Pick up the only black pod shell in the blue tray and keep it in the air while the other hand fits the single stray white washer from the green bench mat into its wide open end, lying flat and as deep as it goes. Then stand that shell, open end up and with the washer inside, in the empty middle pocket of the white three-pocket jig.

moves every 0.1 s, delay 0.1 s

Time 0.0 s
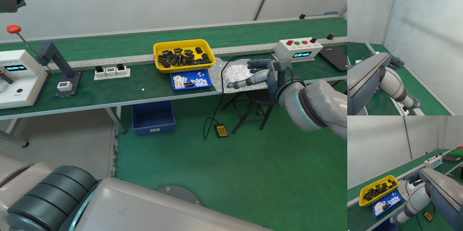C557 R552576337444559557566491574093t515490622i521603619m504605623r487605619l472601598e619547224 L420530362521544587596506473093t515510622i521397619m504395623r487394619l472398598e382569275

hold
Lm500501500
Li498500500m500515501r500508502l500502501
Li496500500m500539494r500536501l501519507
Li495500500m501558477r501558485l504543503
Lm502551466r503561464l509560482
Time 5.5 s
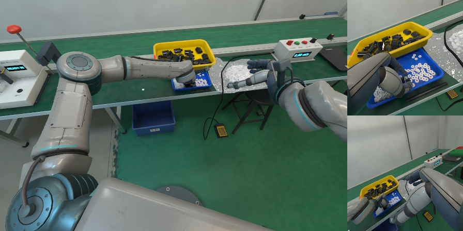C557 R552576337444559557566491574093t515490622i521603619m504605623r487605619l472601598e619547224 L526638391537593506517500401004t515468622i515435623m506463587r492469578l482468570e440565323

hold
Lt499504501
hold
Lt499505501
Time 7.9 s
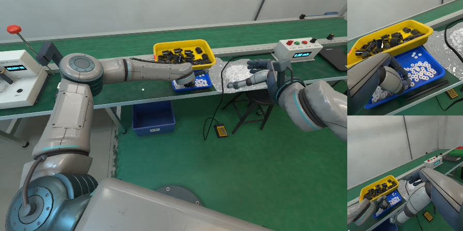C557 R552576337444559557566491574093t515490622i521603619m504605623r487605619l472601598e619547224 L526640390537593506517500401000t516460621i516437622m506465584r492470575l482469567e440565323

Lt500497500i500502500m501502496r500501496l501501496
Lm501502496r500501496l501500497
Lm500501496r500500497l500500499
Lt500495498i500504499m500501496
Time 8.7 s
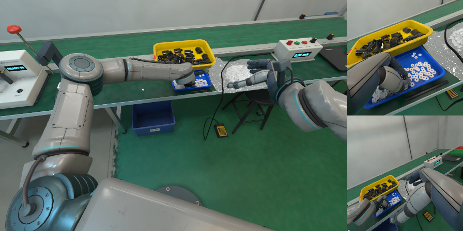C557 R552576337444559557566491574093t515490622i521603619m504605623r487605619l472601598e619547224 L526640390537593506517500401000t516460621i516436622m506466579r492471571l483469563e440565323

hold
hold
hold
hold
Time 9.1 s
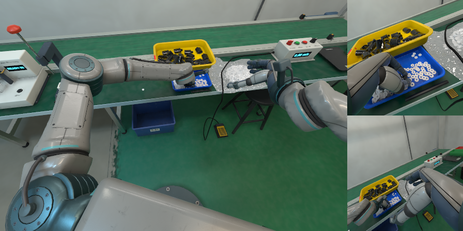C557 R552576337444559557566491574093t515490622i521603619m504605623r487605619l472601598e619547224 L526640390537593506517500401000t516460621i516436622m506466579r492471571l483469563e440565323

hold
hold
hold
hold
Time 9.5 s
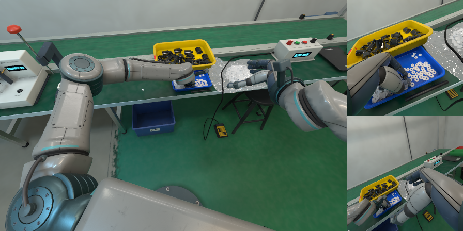C557 R552576337444559557566491574093t515490622i521603619m504605623r487605619l472601598e619547224 L526640390537593506517500401000t516460621i516436622m506466579r492471571l483469563e440565323

hold
hold
hold
hold
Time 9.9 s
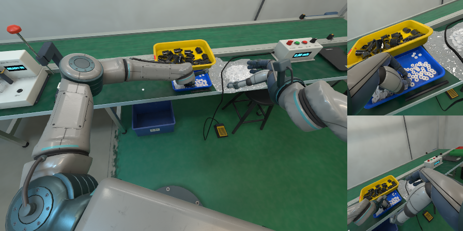C557 R552576337444559557566491574093t515490622i521603619m504605623r487605619l472601598e619547224 L526640390537593506517500401000t516460621i516436622m506466579r492471571l483469563e440565323

hold
hold
hold
hold
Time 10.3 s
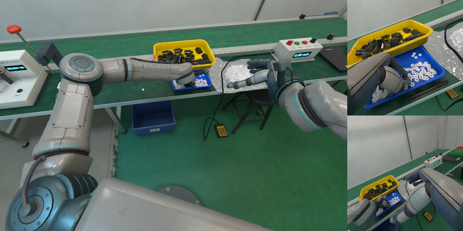C557 R552576337444559557566491574093t515490622i521603619m504605623r487605619l472601598e619547224 L526640390537593506517500401000t516460621i516436622m506466579r492471571l483469563e440565323

hold
hold
hold
hold
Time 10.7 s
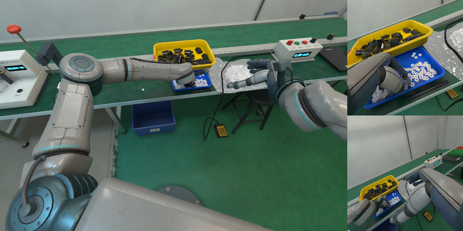C557 R552576337444559557566491574093t515490622i521603619m504605623r487605619l472601598e619547224 L526640390537593506517500401000t516460621i516436622m506466579r492471571l483469563e440565323

hold
hold
hold
hold
hold
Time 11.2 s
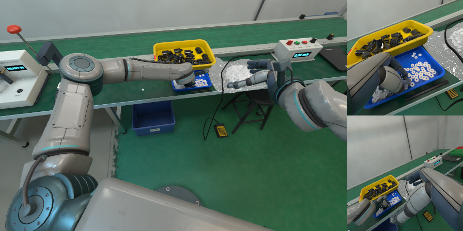C557 R552576337444559557566491574093t515490622i521603619m504605623r487605619l472601598e619547224 L526640390537593506517500401000t516460621i516436622m506466579r492471571l483469563e440565323

hold
hold
hold
hold
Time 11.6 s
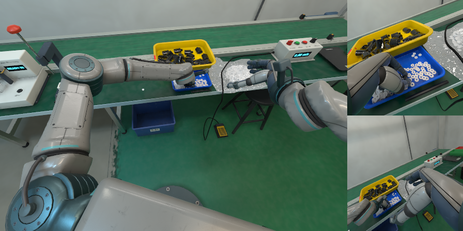C557 R552576337444559557566491574093t515490622i521603619m504605623r487605619l472601598e619547224 L526640390537593506517500401000t516460621i516436622m506466579r492471571l483469563e440565323

hold
hold
hold
hold
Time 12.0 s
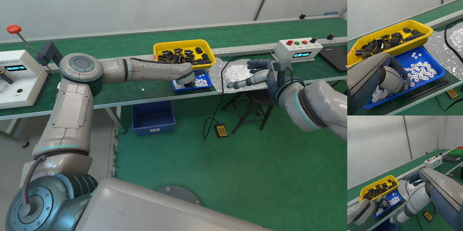C557 R552576337444559557566491574093t515490622i521603619m504605623r487605619l472601598e619547224 L526640390537593506517500401000t516460621i516436622m506466579r492471571l483469563e440565323

hold
hold
hold
hold
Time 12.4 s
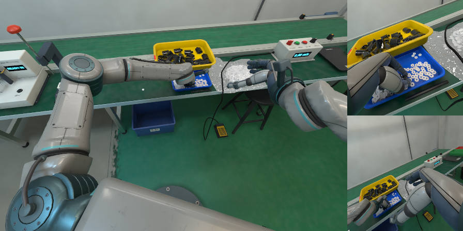C557 R552576337444559557566491574093t515490622i521603619m504605623r487605619l472601598e619547224 L526640390537593506517500401000t516460621i516436622m506466579r492471571l483469563e440565323

hold
hold
hold
hold
hold
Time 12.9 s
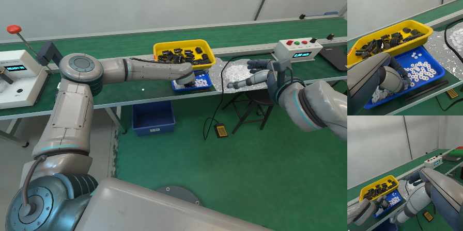C557 R552576337444559557566491574093t515490622i521603619m504605623r487605619l472601598e619547224 L526640390537593506517500401000t516460621i516436622m506466579r492471571l483469563e440565323

hold
hold
hold
hold
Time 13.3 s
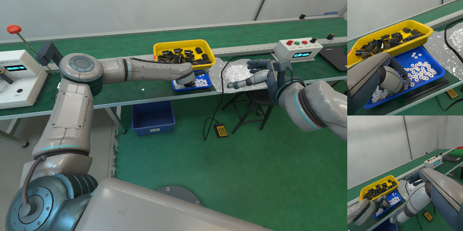C557 R552576337444559557566491574093t515490622i521603619m504605623r487605619l472601598e619547224 L526640390537593506517500401000t516460621i516436622m506466579r492471571l483469563e440565323

hold
hold
hold
hold
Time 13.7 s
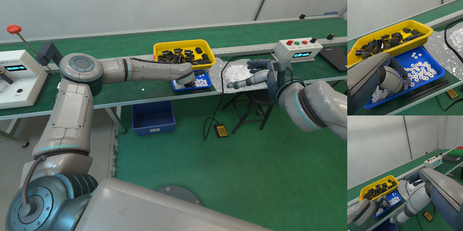C557 R552576337444559557566491574093t515490622i521603619m504605623r487605619l472601598e619547224 L526640390537593506517500401000t516460621i516436622m506466579r492471571l483469563e440565323

hold
hold
hold
hold
hold
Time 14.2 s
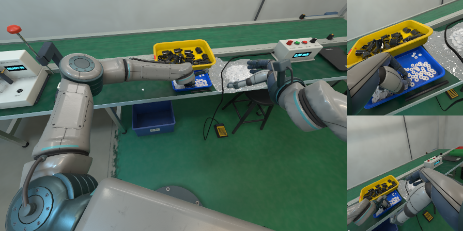C557 R552576337444559557566491574093t515490622i521603619m504605623r487605619l472601598e619547224 L526640390537593506517500401000t516460621i516436622m506466579r492471571l483469563e440565323

hold
hold
hold
hold
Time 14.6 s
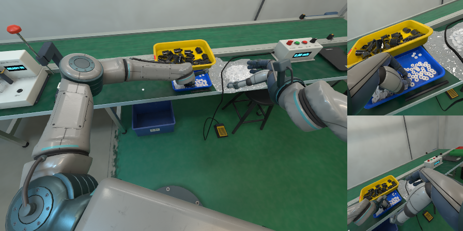C557 R552576337444559557566491574093t515490622i521603619m504605623r487605619l472601598e619547224 L526640390537593506517500401000t516460621i516436622m506466579r492471571l483469563e440565323

hold
hold
hold
hold
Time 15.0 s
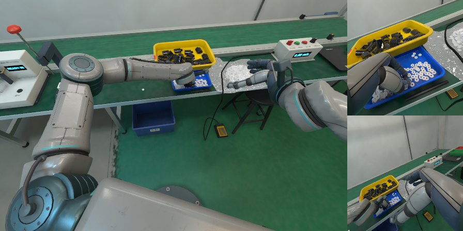C557 R552576337444559557566491574093t515490622i521603619m504605623r487605619l472601598e619547224 L526640390537593506517500401000t516460621i516436622m506466579r492471571l483469563e440565323

hold
hold
hold
hold
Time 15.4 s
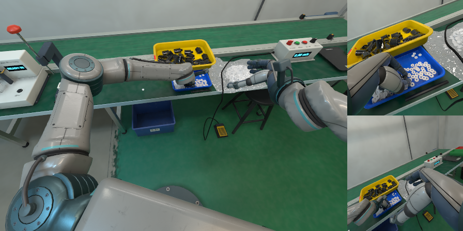C557 R552576337444559557566491574093t515490622i521603619m504605623r487605619l472601598e619547224 L526640390537593506517500401000t516460621i516436622m506466579r492471571l483469563e440565323

hold
hold
hold
hold
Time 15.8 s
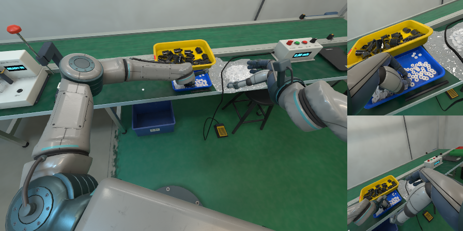C557 R552576337444559557566491574093t515490622i521603619m504605623r487605619l472601598e619547224 L526640390537593506517500401000t516460621i516436622m506466579r492471571l483469563e440565323

hold
hold
hold
hold
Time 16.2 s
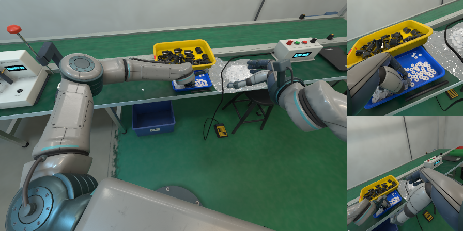C557 R552576337444559557566491574093t515490622i521603619m504605623r487605619l472601598e619547224 L526640390537593506517500401000t516460621i516436622m506466579r492471571l483469563e440565323

hold
hold
hold
hold
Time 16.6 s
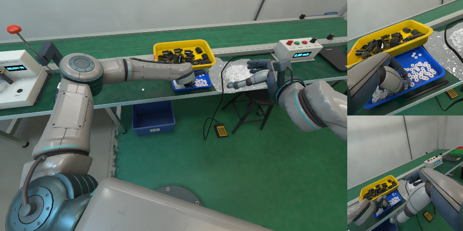C557 R552576337444559557566491574093t515490622i521603619m504605623r487605619l472601598e619547224 L526640390537593506517500401000t516460621i516436622m506466579r492471571l483469563e440565323

hold
hold
hold
hold
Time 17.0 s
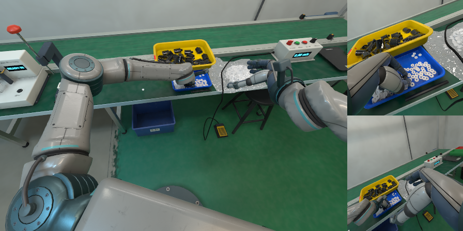C557 R552576337444559557566491574093t515490622i521603619m504605623r487605619l472601598e619547224 L526640390537593506517500401000t516460621i516436622m506466579r492471571l483469563e440565323

hold
hold
hold
hold
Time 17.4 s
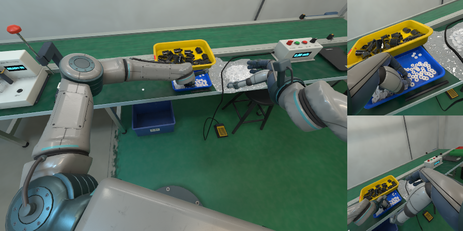C557 R552576337444559557566491574093t515490622i521603619m504605623r487605619l472601598e619547224 L526640390537593506517500401000t516460621i516436622m506466579r492471571l483469563e440565323

hold
hold
hold
hold
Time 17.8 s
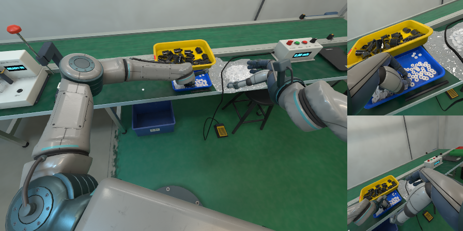C557 R552576337444559557566491574093t515490622i521603619m504605623r487605619l472601598e619547224 L526640390537593506517500401000t516460621i516436622m506466579r492471571l483469563e440565323

hold
hold
hold
hold
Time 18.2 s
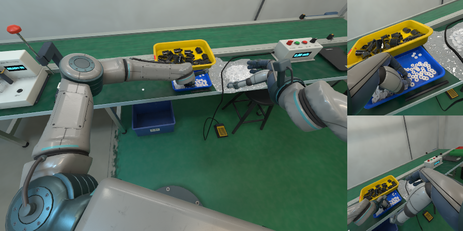C557 R552576337444559557566491574093t515490622i521603619m504605623r487605619l472601598e619547224 L526640390537593506517500401000t516460621i516436622m506466579r492471571l483469563e440565323

hold
hold
hold
hold
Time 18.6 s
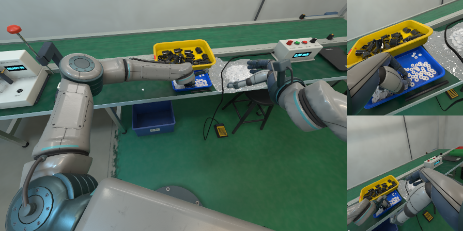C557 R552576337444559557566491574093t515490622i521603619m504605623r487605619l472601598e619547224 L526640390537593506517500401000t516460621i516436622m506466579r492471571l483469563e440565323

hold
hold
hold
hold
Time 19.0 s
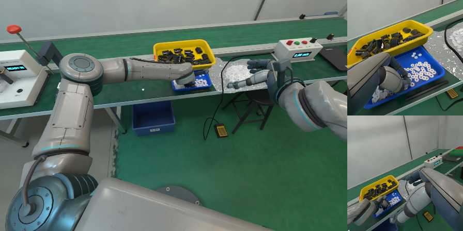C557 R552576337444559557566491574093t515490622i521603619m504605623r487605619l472601598e619547224 L526640390537593506517500401000t516460621i516436622m506466579r492471571l483469563e440565323

hold
hold
hold
hold
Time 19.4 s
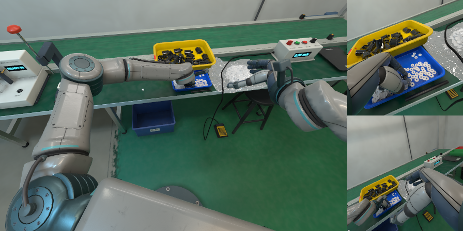C557 R552576337444559557566491574093t515490622i521603619m504605623r487605619l472601598e619547224 L526640390537593506517500401000t516460621i516436622m506466579r492471571l483469563e440565323

hold
hold
hold
hold
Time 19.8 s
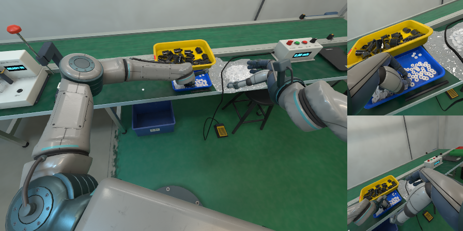C557 R552576337444559557566491574093t515490622i521603619m504605623r487605619l472601598e619547224 L526640390537593506517500401000t516460621i516436622m506466579r492471571l483469563e440565323

hold
hold
hold
hold
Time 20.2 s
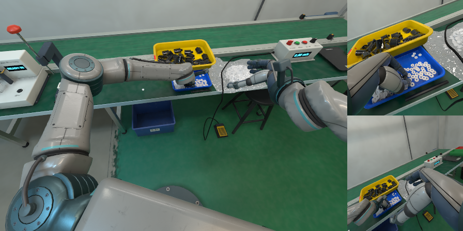C557 R552576337444559557566491574093t515490622i521603619m504605623r487605619l472601598e619547224 L526640390537593506517500401000t516460621i516436622m506466579r492471571l483469563e440565323

hold
hold
hold
hold
hold
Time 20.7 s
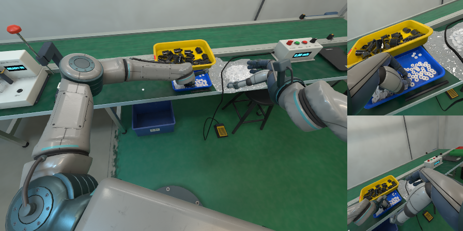C557 R552576337444559557566491574093t515490622i521603619m504605623r487605619l472601598e619547224 L526640390537593506517500401000t516460621i516436622m506466579r492471571l483469563e440565323

hold
hold
hold
hold
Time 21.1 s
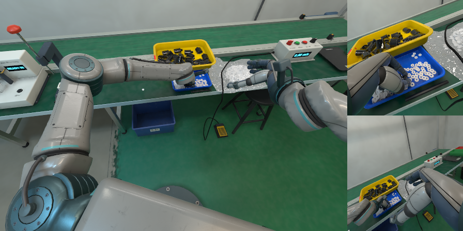C557 R552576337444559557566491574093t515490622i521603619m504605623r487605619l472601598e619547224 L526640390537593506517500401000t516460621i516436622m506466579r492471571l483469563e440565323

hold
hold
hold
L500500500500501501500
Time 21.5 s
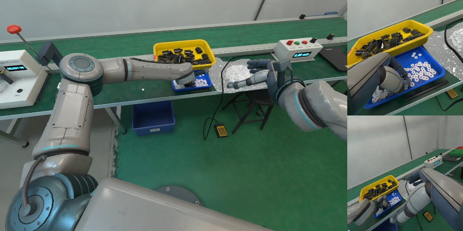C557 R552576337444559557566491574093t515490622i521603619m504605623r487605619l472601598e619547224 L526640390537593506517500401000t516460621i516436622m506466579r492471571l483469563e440565323

L500500501500501503500
L500499501499500505500
L500499501499499507500
L500500501499500509500l501500501
